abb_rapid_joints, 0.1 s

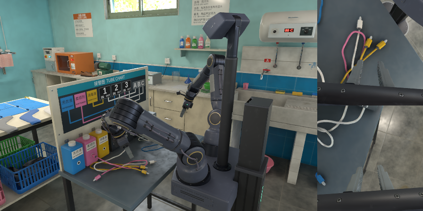R joints 10 15 -31 106 17 40 -76, 417 -427 116, 33 13 -93, 39 -92 1, 30. L joints 49 36 58 106 -33 72 -103, 382 212 108, -23 -29 -93, -78 62 0, 30. Torso joints 516. Base. Camera -293 976 691, 52 -80 -31, -84 -54 -1
T_ROB_R: MoveAbsJ [9.8,14.8,-31.2,105.8,16.8,40.0,-75.9], vmax, fine, tool0;
T_ROB_R: g_MoveTo 30.5;
T_ROB_L: MoveAbsJ [49.1,35.9,58.2,106.4,-32.7,71.5,-103.4], vmax, fine, tool0;
T_ROB_L: g_MoveTo 30.1;
Set_torso [515.9];
Set_base [0.0,0.0,0.0];

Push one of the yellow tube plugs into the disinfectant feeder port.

T_ROB_R: MoveAbsJ [10.0,14.9,-31.2,105.3,16.8,40.6,-76.2], vmax, fine, tool0;
T_ROB_L: MoveAbsJ [41.9,40.9,57.9,106.2,-36.9,75.2,-108.8], vmax, fine, tool0;
Set_base [0.1,0.0,0.0];
